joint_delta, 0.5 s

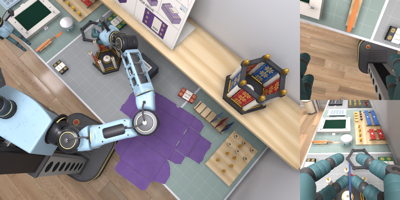R joints 104 56 -93 104 -49 46 -126, 518 -63 286, 24 81 -53, 96 -28 -1, 16, tips 19 -16 131, 19 16 131, -19 7 129, -19 -8 128. L joints 13 92 6 133 -75 102 -45, 327 323 189, 0 0 -100, 0 -100 0, 112, tips 19 66 131, 19 -66 131, -19 -66 131, -19 66 131. Torso joints 632. Base. Camera 121 -524 1154, 25 13 -96, 47 -88 0

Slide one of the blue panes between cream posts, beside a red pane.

R491491500493500493492501t500499500i500501500m500494497r500506497 B500500500
